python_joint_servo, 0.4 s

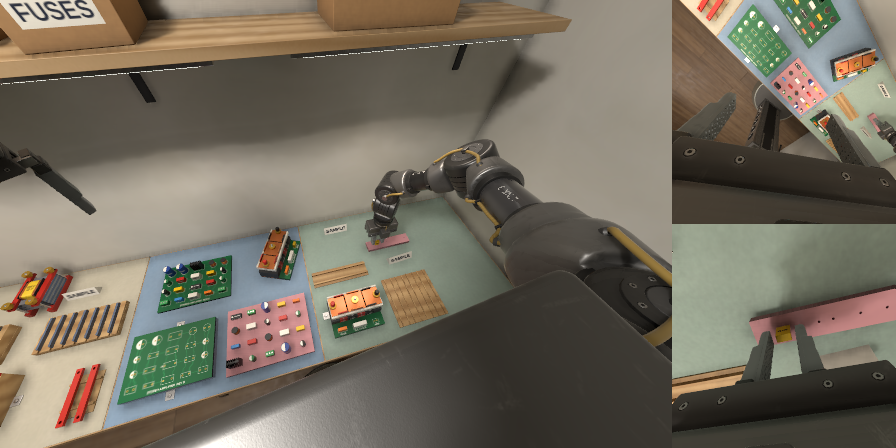R joints 74 33 -121 69 -48 0 -44, 537 -356 41, 0 0 -100, -10 -100 0, 28. L joints 152 36 -129 120 -70 42 -166, 421 290 558, 0 0 -100, 50 -87 0, 110. Torso joints 926. Base. Head -20 52. Camera 121 -26 795, 58 -21 -79, -34 -94 0
right.servo_j([1.288, 0.570, -2.118, 1.203, -0.840, 0.008, -0.771])
right.gripper.move(0.028)
left.servo_j([2.651, 0.635, -2.248, 2.094, -1.215, 0.737, -2.892])
left.gripper.move(0.110)
torso.move(0.926)
base.move(0.000, 0.000, 0.000)
head.move(-0.350, 0.908)

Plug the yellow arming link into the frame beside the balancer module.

right.servo_j([1.273, 0.561, -2.119, 1.180, -0.828, 0.011, -0.779])
